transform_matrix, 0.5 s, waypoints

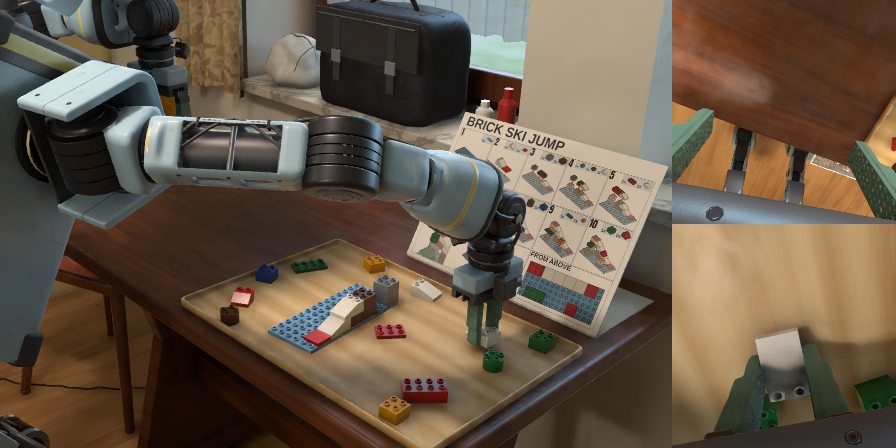R 481 -639 31, 0 0 -100, 97 -23 0, 31. L 431 31 245, 0 0 -100, 0 -100 0, 110. Base. Camera -590 -1144 711, 74 55 -39, 60 -80 2
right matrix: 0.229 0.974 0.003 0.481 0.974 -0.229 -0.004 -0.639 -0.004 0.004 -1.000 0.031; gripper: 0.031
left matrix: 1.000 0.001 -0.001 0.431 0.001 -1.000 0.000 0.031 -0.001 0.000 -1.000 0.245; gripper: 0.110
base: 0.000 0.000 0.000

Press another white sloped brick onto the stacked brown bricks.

right matrix: -0.683 0.731 -0.004 0.451 0.731 0.683 0.000 -0.522 0.003 -0.003 -1.000 0.071; gripper: 0.000
